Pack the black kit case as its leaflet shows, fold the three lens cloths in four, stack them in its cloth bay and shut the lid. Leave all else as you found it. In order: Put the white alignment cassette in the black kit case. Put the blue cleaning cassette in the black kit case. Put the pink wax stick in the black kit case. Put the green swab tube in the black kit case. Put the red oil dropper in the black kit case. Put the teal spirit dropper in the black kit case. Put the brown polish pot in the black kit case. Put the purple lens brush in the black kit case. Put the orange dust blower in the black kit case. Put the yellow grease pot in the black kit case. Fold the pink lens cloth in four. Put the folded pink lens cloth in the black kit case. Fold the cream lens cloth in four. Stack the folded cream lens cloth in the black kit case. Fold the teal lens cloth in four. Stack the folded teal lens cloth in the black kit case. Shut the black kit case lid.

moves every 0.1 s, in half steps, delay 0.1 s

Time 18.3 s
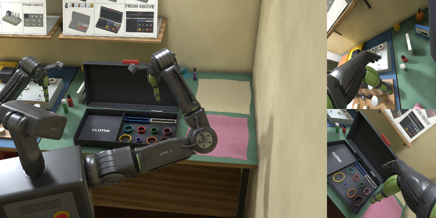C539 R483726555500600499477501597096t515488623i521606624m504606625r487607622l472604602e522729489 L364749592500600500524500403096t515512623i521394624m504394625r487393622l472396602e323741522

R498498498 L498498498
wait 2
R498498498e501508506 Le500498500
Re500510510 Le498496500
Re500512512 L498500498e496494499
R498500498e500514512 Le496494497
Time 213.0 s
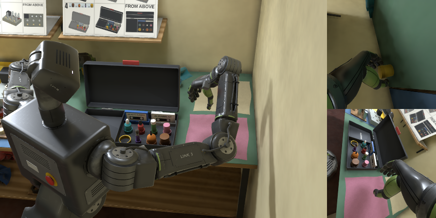C539 R526735545500600500426501567059t515510624i521584625m504584625r488585622l472587609e533716464 L390774673489574566401500484052t515486624i521419626m504419625r487421622l473420609e352713570

Lt500490500i500511500m500511500r500505500
Lt500497500i500502500m500500501r500504500l500504500
Lt501491498i500504499m500499500r500501500l500500499
Lt502484496i500507498m500500499l500499500
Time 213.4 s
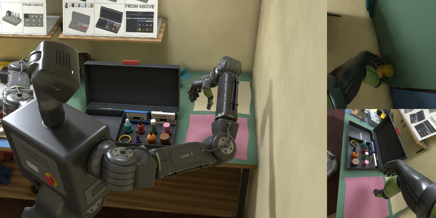C539 R526735545500600500426501567059t515510624i521584625m504584625r488585622l472587609e533716464 L390774673489574566401500483039t515480625i521427626m504426626r487428622l473427610e352713570

Lt502483496i499509498m500503499
Lt502483496i499513497m500506498r500503500l500503500
Lt502485497m500506499
hold
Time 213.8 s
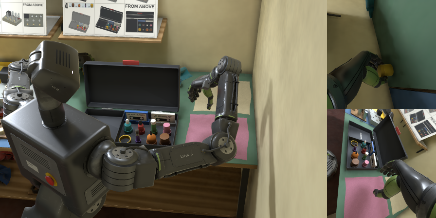C539 R526735545500600500426501567059t515510624i521584625m504584625r488585622l472587609e533716464 L390774673489574566401500484035t515476624i521426625m504426625r487430622l472429609e352713570

hold
Lt502484496m500504499
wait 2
L501492494
L502488490500502500500
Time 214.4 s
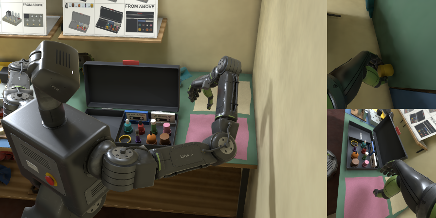C539 R526735545500600500426500567059t515510624i521584625m504584625r488585622l472587609e533716464 L390774672489574566401500484035t515477624i521427625m504427625r487432622l472430609e352713570

L501482478500506500500
L502478464500508500500
L505476446500512500500
L507478428500516500500
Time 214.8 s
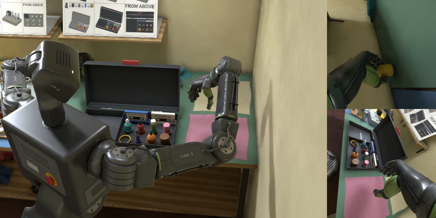C539 R526735545500600500426500567059t515510624i521584625m504584625r488585622l472587609e533716464 L390771667492574567401500488035t515477624i521427625m504427625r487432622l472430609e346710569

L505478416500520500500
L502478411498522500500
L498476411498522500500
L492474412500522500500
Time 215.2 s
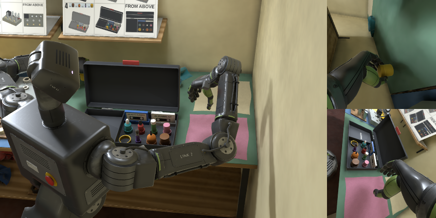C539 R526735544500600500426500567059t515510624i521584625m504584625r488585622l472587609e533716464 L391767650502574567400500503035t515477624i521427625m504427625r487432622l472430609e331704561

L486470413500522500500
L483468414498522500500
L481468414498522500500
L479468414500522500500
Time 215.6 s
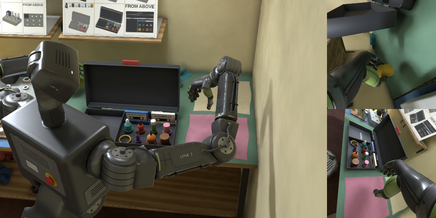C539 R526735544500600500426500567059t515510624i521584625m504584625r488585622l472587609e533716464 L389761632512574566402500518035t515477624i521427625m504427625r487432622l472430609e318701551

L479468414500520500500
L481468416500518500500e458490443
L485470417498516500500e462496443
L489470415498516500500
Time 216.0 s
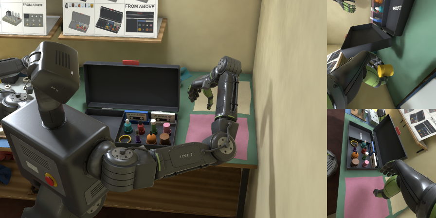C539 R526735544500600500426501567059t515510624i521584625m504584625r488585622l472587609e533716464 L385755613521574564405500532035t515477624i521427625m504427625r487432622l472430609e309697538

L497472415500516500500
L508478414500514500500
L519480418500512500500t501484497
L530482424498508500500
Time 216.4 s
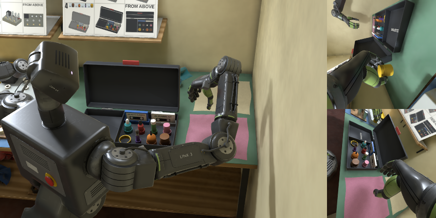C539 R526735544500600500426500567059t515510624i521584625m504584625r488585622l472587609e533716464 L385750595528574561409500542035t515477624i521427625m504427625r487432622l472430609e302696526

L545486436
L558490451500498500500
L571494463500494500500
L579496472498492500500
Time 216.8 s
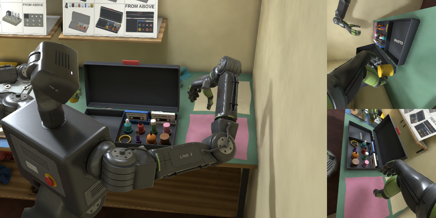C539 R526735544500600500426501567059t515510624i521584625m504584625r488585622l472587609e533716464 L395748583528574561409499542035t514477624i521427625m504427625r487432622l472430609e302692524

L581496476498492498500
L579496476500490498500
L579496476500488500500
L579496476500486500500
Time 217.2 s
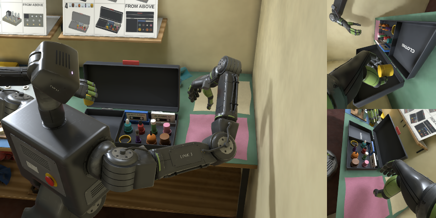C539 R526735545500600500426501567059t515510624i521584625m504584625r488585622l472587609e533716464 L412748578524575562407500536035t514477624i521427625m504427625r487432622l472430609e308693536

L576496478500480500500
L569496476502476500500
L558496477502472500500
L552496476500470500500e586534568
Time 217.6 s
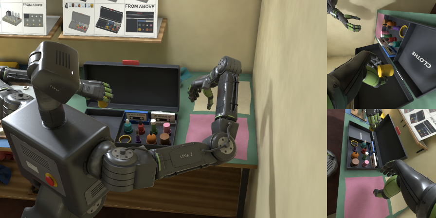C539 R526735545500600500426501567059t515510624i521584625m504584625r488585622l472587609e533716464 L428748574514575565402499522035t514477624i521427625m504427625r487432622l472430609e321702553

L552498476500468498500
L550496476502466500500
L547498473500466500500
L546496475500466500500
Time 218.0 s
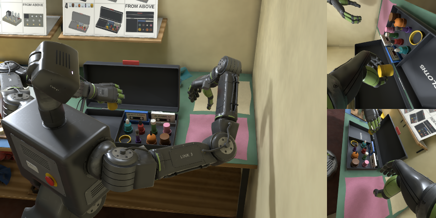C539 R526735544500600500426501567059t515510624i521584625m504584625r488585622l472587609e533716464 L438748569499575567400500498035t514477624i521427625m504427625r487432622l472430609e342711567

L546498477500466500500
L548498475502468502500
L544498477502468502500
L538498478502468500500
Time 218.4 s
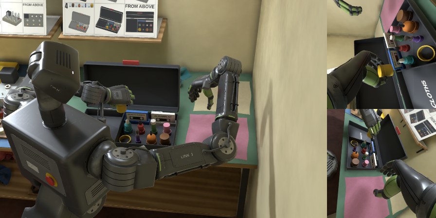C539 R526735544500600500426500567059t515510624i521584625m504584625r488585622l472587609e533716464 L448748564483575564403500474035t514477624i521427625m504427625r487432622l472430609e369718573

L528500478500468500500e597498491
L520500475500468500500e589440502
L514500478500468500500e584386505
L507498483502468500500e578378496
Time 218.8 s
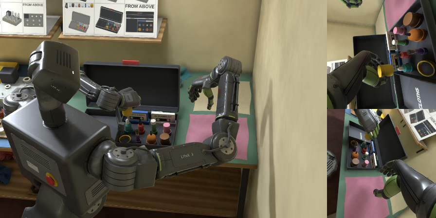C539 R526735544500600500426500567059t515510624i521584625m504584625r488585622l472587609e533716464 L453748559468575558412500452035t514477624i521427625m504427625r487432622l472430609e391715572

Re497504504 L503498484500466500500e570400483
L503498482500466500500e562422477
L505500483500468500500e562440469
L503502482500468500500e553454470
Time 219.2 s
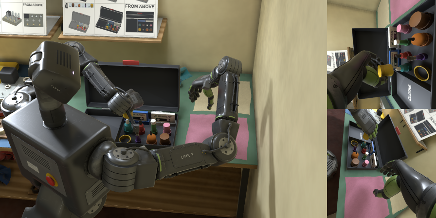C539 R526735544500600500426500567059t515510624i521584625m504584625r488585622l472587609e533716464 L454748556455574550427501432035t514477624i521427625m504427625r487432622l472430609e406693569

L503500482500466498500e550462467
L503498482500466498500e543468470
L501500484500468500500e539476470
L498502486500468500500e532482475
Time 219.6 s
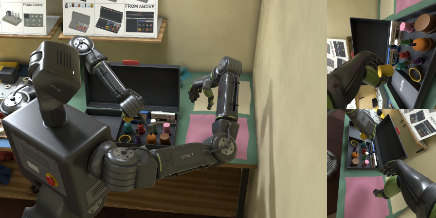C539 R526735544500600500426500567059t515510624i521584625m504584625r488585622l472587609e533716464 L455749552444574537446501416035t514477624i521427625m504427625r487432622l472430609e417684563

L496504487500468498500e528484476
L491504491502468498500e524488479
L489504490502468498500e519496485
L489504490502468500500e516496486
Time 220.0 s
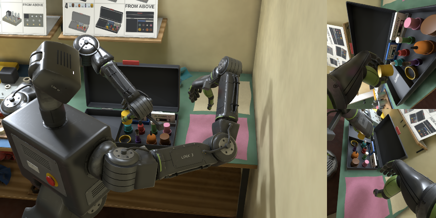C539 R526735544500600500426500567059t515510624i521584625m504584625r488585622l472587609e533716464 L454750549437574524468503405035t514477624i521427625m504427625r487432622l472430609e423681557

L489506492500468500500e514498488
L489506492500468500500e512498490
L487510492502470500500e512494488
L489514492502476498500e512500490
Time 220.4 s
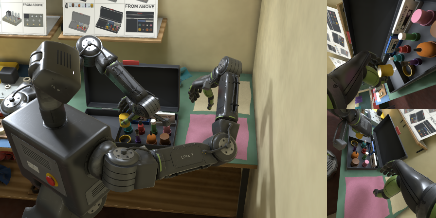C539 R526735544500600500426500567059t515510624i521584625m504584625r488585622l472587609e533716464 L452752546434574508491503400035t514477624i521427625m504427625r487432622l472430609e426680555

L491520494502482498500e509514497
L493528495500488500500e506528503
L492534497e505538505
L494534497500498500500
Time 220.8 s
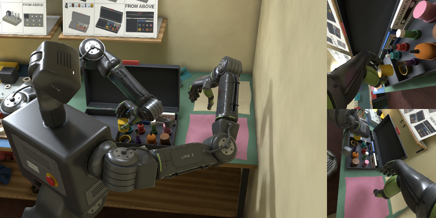C539 R526735544500600500426500567059t515510624i521584625m504584625r488585622l472587609e533716464 L451757545433574501503504400035t514477624i521427625m504427625r487432622l472430609e428682554

L496526499
L496518497e502522502
L496508497e497518506
L496502499e497510504
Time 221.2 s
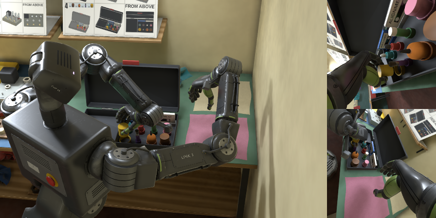C539 R526735544500600500426500567059t515510624i521584625m504584625r488585622l472587609e533716464 L450763545433574501504504400035t514477624i521427625m504427625r487432622l472430609e429688554

Le500506502
hold
L498498500
hold
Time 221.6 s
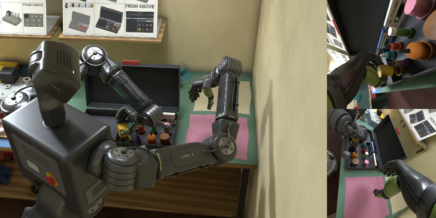C539 R526735544500600500426500567059t515510624i521584625m504584625r488585622l472587609e533716464 L450763545433574501504504400035t514477624i521427625m504427625r487432622l472430609e428690555

hold
hold
L496500501
L494500501
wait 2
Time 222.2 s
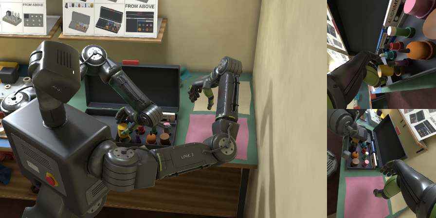C539 R526735544500600500426500567059t515510624i521584625m504584625r488585622l472587609e533716464 L450763545433574501504504400035t514477624i521427625m504427625r487432622l472430609e428690555

hold
L498500500
L498504500
L498508500
L498510498500500498500
L498510498
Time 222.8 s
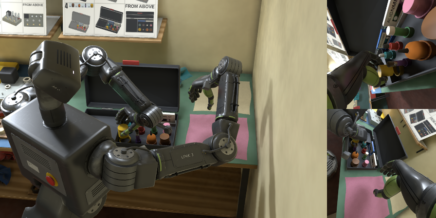C539 R526735544500600500426500567059t515510624i521584625m504584625r488585622l472587609e533716464 L450764545433574501504504400035t514477624i521427625m504427625r487432622l472430609e428691555

L498510498
L498508500
L498508500
L498506498
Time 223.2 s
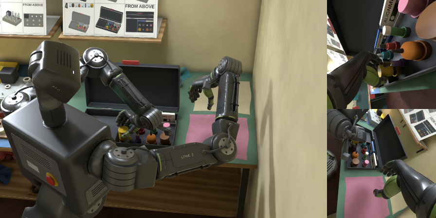C539 R526735544500600500426500567059t515510624i521584625m504584625r488585622l472587609e533716464 L450767545434575501504504400035t514477624i521427625m504427625r487432622l472430609e429692555

L498504498e498510502
L498504500e497516504
L496504499e495510505
L498504502500500498500e500502500
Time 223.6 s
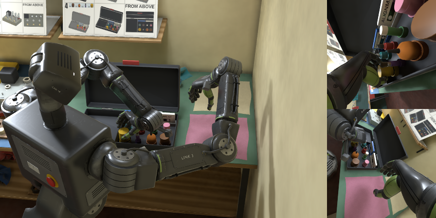C539 R526735544500600500426500567059t515510624i521584625m504584625r488585622l472587609e533716464 L450769544434575501504504400035t514477624i521427625m504427625r487432622l472430609e429695555

L496512499
L496508497
L496496499t503483495i500511498
hold
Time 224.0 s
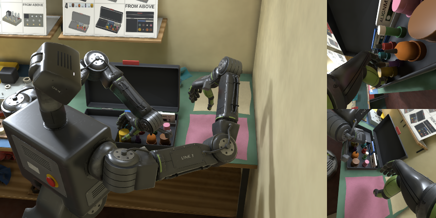C539 R526735544500600500426500567059t515510624i521584625m504584625r488585622l472587609e533716464 L450770544434575501504504400035t514477624i521427625m504427625r487432622l472430609e429696555

hold
hold
hold
hold
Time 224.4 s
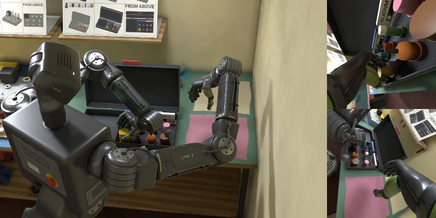C539 R526735544500600500426500567059t515510624i521584625m504584625r488585622l472587609e533716464 L450770545434575501504504400034t515476624i521427625m504427625r487432622l472430609e429695555

L496498499
L494498499
L494498499
L494500499
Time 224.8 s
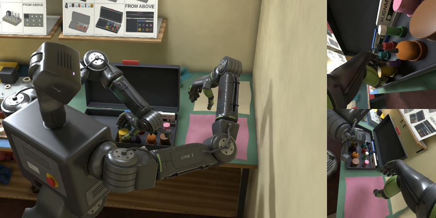C539 R526735544500600500426500567059t515510624i521584625m504584625r488585622l472587609e533716464 L450770544434575501504504400034t515476624i521427625m504427625r487432622l472430609e428695555

L496504499
L496506499
L496506499
L496504499
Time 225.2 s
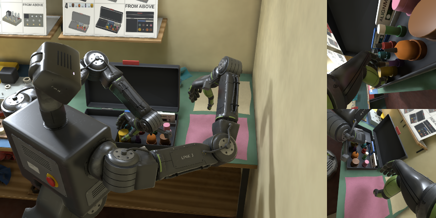C539 R526735544500600500426500567059t515510624i521584625m504584625r488585622l472587609e533716464 L450770544434575501504504400034t515476624i521427625m504427625r487432622l472430609e428696555

L496504499
R496498499 L496504499
hold
hold
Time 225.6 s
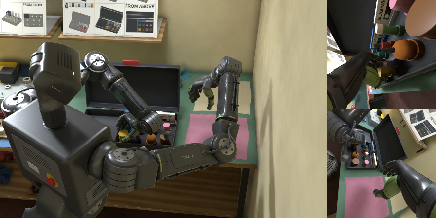C539 R526735544500600500426500567059t515510624i521584625m504584625r488585622l472587609e533716464 L450772544434575501504504400034t515476624i521427625m504427625r487432622l472430609e429697555

hold
L498500502
L498502502t501488498i499509499
Lt500496500i500503500m500501500
Lt500501500i500499500m500499500r500499500l500499500
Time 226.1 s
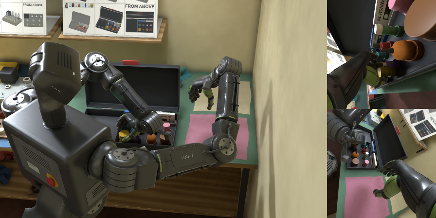C539 R526735544500600500426500567059t515510624i521584625m504584625r488585622l472587609e533716464 L450772545434575501504504400035t515476624i521427625m504427625r487432622l472430609e429697555

Lt500503500i500497500m500496500r500496500l500496500
Li500496500m500496500
Lr500497500l500497500
Lt500501500i500499500
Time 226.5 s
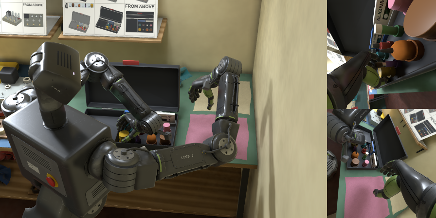C539 R526735544500600500426500567059t515510624i521584625m504584625r488585622l472587609e533716464 L450772545434575501504504400041t515480624i521424626m504423625r487429622l472427609e429697555

hold
hold
hold
hold
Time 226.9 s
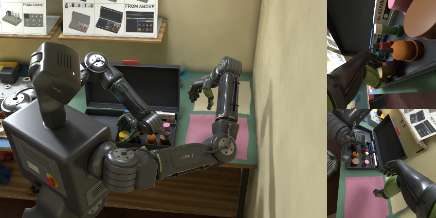C539 R526735544500600500426500567059t515510624i521584625m504584625r488585622l472587609e533716464 L450772545434575501504504400043t515480624i521423626m504423625r487428622l472426609e429697555

hold
R500498498500502500500 L498496500
R505498497500506500500r500499500 L498492500
R511500494500512500500 L498484500
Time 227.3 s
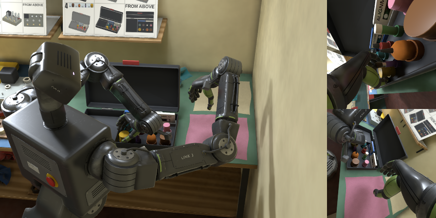C539 R526735544500600500426500567059t515510624i521584625m504584625r488585622l472587609e533716464 L450772545434575501504504400043t515480624i521423626m504423625r487428622l472426609e429697555

R516500488500516500500t500501500i500499500m500499500l500499500 L496476499t500502500m500501500r500495500l500495500
R521500485500522500500 L496468497e500468498
R525502486500524500500t500502500m500500501r500499500l500498500 L498460498t500502500e503460494
R527502486500524500500i500499500m500499500l500499500 L501452496e501450492
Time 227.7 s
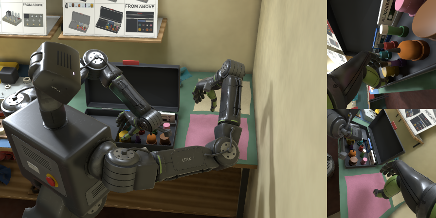C539 R530736542500600500435500576058t515510624i521583625m504583625r488584622l472586609e534717460 L450768544434575501504504400043t515481624i521423626m504423625r487424622l472422609e428693555

R525504486500526500500r500498500l500499500 L505450495498504498500t500502500l500499500
R525500486500526498500t500506500i500497500 L517448495499508492500m500499500
R524500488500524498500t500501500i500499500l500499500 L527450494498512488500r500499500l500499500
R524502488500524500500t500505500i500497500m500498500 L540456492497516483500
